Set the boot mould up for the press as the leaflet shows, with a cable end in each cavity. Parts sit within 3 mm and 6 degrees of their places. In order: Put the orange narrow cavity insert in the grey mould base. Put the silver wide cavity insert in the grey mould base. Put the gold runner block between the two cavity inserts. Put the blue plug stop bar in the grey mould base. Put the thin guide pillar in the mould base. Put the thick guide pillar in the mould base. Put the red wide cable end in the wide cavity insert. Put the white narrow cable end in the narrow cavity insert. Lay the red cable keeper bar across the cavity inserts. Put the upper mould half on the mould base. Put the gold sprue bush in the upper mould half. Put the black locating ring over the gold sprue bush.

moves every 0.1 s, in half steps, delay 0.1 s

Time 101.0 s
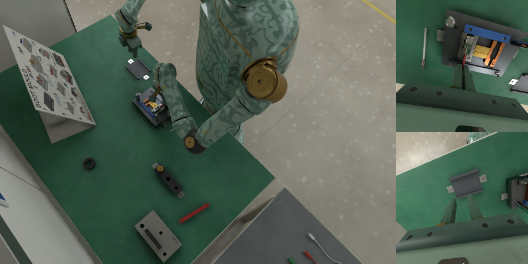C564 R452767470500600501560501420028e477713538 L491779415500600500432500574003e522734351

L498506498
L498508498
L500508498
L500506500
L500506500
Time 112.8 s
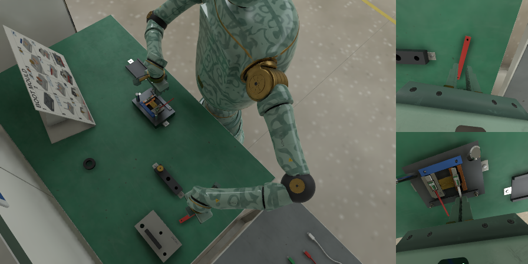C564 R482777425499600500436499577003e479740496 L524777297500600500552500415018e588689301

hold
hold
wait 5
R500500500500498500500
hold
hold
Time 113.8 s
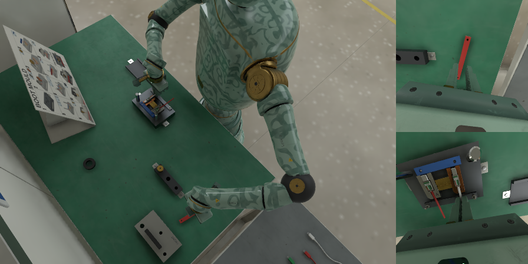C564 R481779426499600500432499574003e480740497 L524778297500600500552500415018e588689301

R502500500
R502504500498500500500
R502506498
R502506498498500500500
R500506498
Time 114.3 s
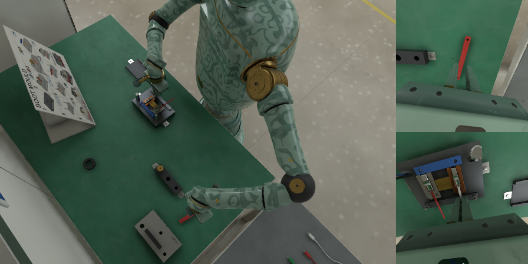C564 R481781426500600500432500573003e481741497 L524777297500600500552500415018e588689301

R500506500
R500506500
R500504502
R500506502
hold
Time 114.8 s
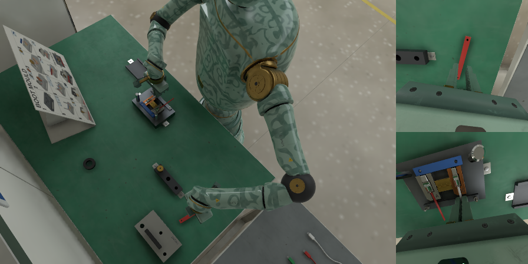C564 R481782426499600498432501573003e482742498 L524777297500600500552500415018e588689301

hold
hold
R502502500500500500515 L500500500500500500518
R502500500 L500506500
L500520500
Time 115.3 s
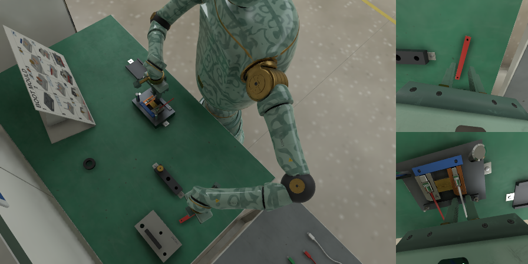C564 R481782426499600499432501573018e482742498 L524778297500600500552500415036e588689301

R500498502 L500534500
R500490502 L500542498
R500478500 L500546500
R500468500 L502538500
R500464500 L500526500
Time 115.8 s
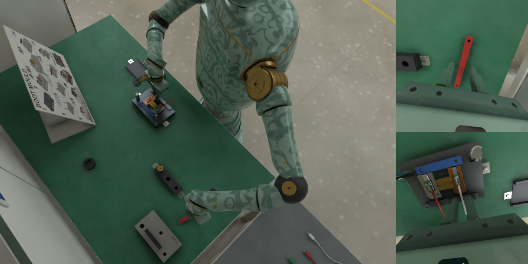C564 R481779426499600499432501573018e481741498 L524788297501600500552500415036e586695301

R500476500 L500514500
hold
hold
hold
L500498500500502500464
hold
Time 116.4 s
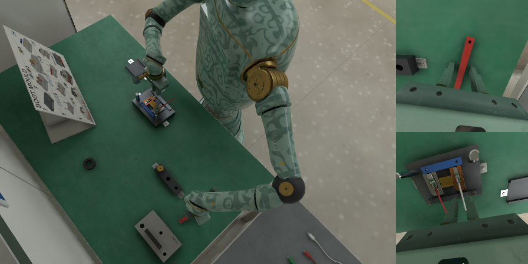C564 R481775426500600499432501573018e477738497 L524791297500600500552500415036e585697302

hold
hold
R491496506 L500494500
R470492517500498500500 L500484500
R445488530e493488527 L500472510500502502500
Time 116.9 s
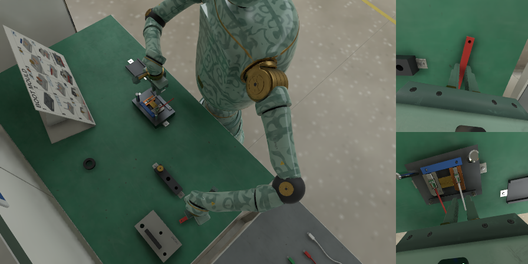C564 R480775426500600499432501573018e477737498 L524791297500600500551500414013e585697302

R423484542500498500500e491484535 L499462528500506500500
R409480548500496500500e487478538 L498460555500514500500
R402478552500496500500e483474535 L498468585500524500500
R407478551500496500500e484476530 L498478606502532500500
R418480543e488478520 L498484616502536498500
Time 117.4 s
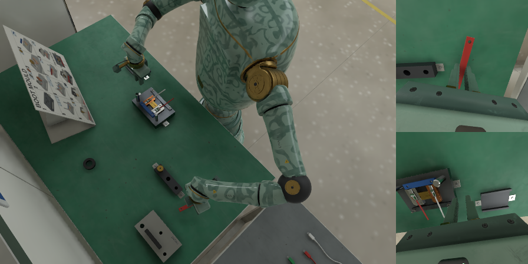C564 R461771436500600499430501571018e474732507 L524783306500600499544499410013e587693301

R434486534502498500500e491484513 L497488620500536498500
R452490525 L493490621500536500500
R471492515 L489490622502536500500
R487496506 L485488621502536500500
L479488618500536498500
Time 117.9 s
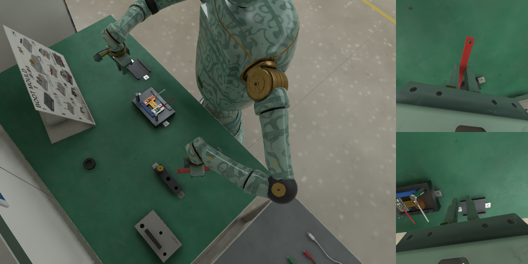C564 R442767446500600500428500570018e471728510 L522778341500600499509499400013e580704303

R502500500 L473488617500538498500
L467490616500538500500
L461490615502536500500
L456488612502536500500
L450488609500536500500
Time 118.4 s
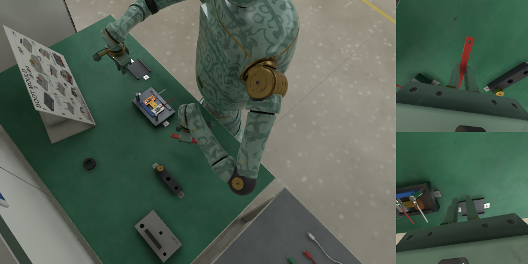C564 R442767446500600500428500570018e471728510 L513776373500600500474500403013e554723314

L443488607500536502500
L439488604502536502500
L439488602502536500500e415508592
L440490598502534500500e429508594
L446496587502530502500e446506587
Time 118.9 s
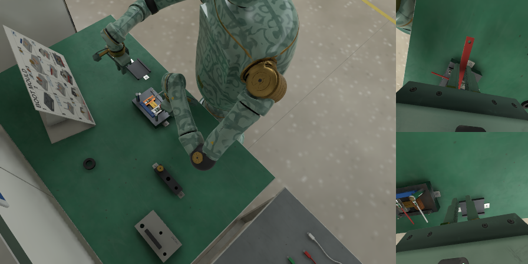C564 R442767446500600500428500570018e471728510 L498773402500600499442500418013e525728337

L455502575502526502500e463508574
L465510556502520500500e480510559
L477518536502510500500
L488516518
L497508506
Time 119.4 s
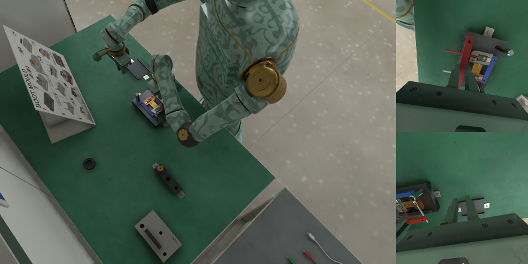C564 R442767446500600500428500570018e471728510 L486775421500600499426500433013e515730356

hold
hold
hold
hold
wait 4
L500502500
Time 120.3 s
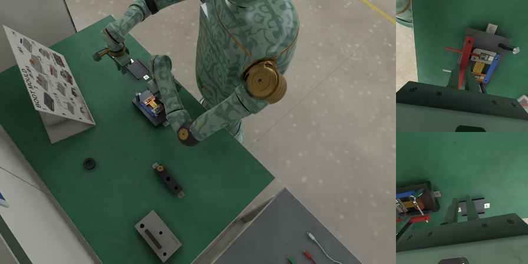C564 R442767446500600500428500570018e471728510 L486776421500600500426500432013e516731357

L500504500
L500504500
L500504498
L500506498
L500506500
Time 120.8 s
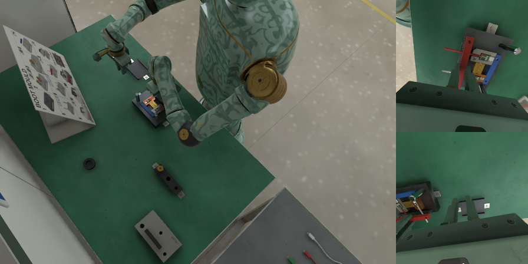C564 R442767446500600500428500570018e471728510 L485777421500600500426500432013e516732357

L500504500
L500504500
L500506500
L500510500
L500510500
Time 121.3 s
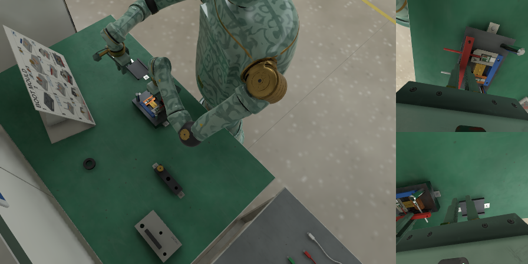C564 R442767446500600500428500570018e471728510 L485779421500600500426500432013e517733357

L500510500
hold
L500504498
hold
hold
L500500500
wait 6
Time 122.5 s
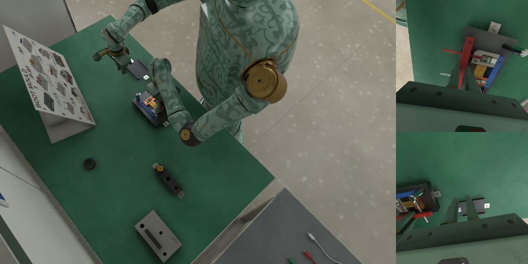C564 R442767446500600500428500570018e471728510 L485780421500600500426500432013e518733357

hold
L500500500500500500517
hold
L502502500
hold
hold
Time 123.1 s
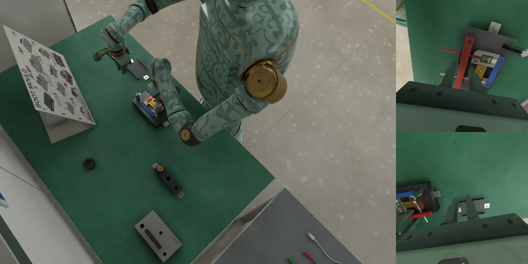C564 R442767446500600500428500570018e471728510 L485781421500600500426500432030e518734357

hold
L500496500
L500488500
L500478498
L500460488
L499444471
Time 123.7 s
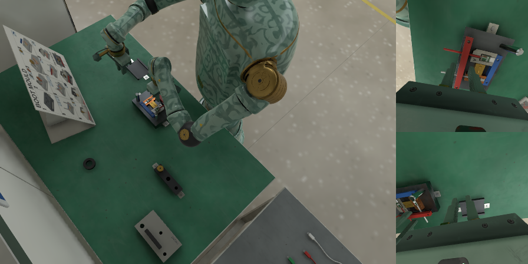C564 R442767446500600500428500570018e471728510 L485777421500600500426500432030e517732357

L500444439
L501454409e516470418
R502498500500498500500 L500472386e540482410
R502498500 L499486378500500498500e556486409
L500494374e566488413
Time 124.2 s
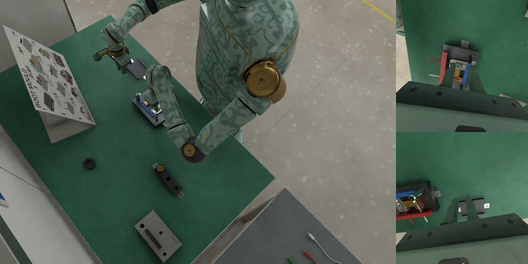C564 R442767446500600500428500569018e471728510 L485766399499600500426500432030e519724339

L502498374e570488422
L500498374e571486430
L500498374e571484440
L500498374e569482448
L500498374e566480456
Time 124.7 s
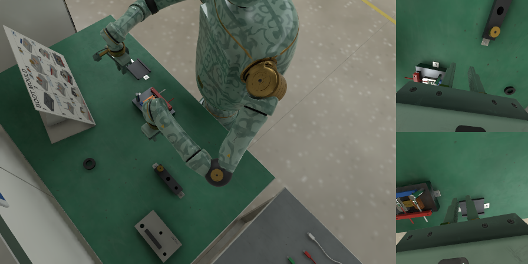C564 R442767446500600500428500569018e471728510 L485765364500600501426500433030e538721319

L500498374e560480463
L500498374500500500500
L500498376
L500496376
L500496374
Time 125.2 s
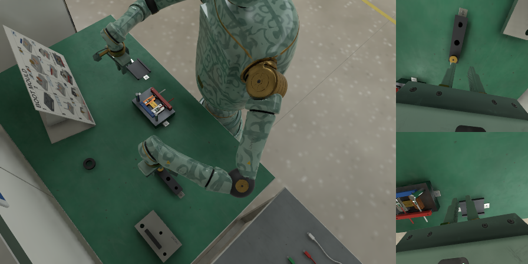C564 R442767446500600500428500569018e471728510 L485764329500600501426501433030e554715309

L500496376
L498498375
L498496375
L499498380
L500500386
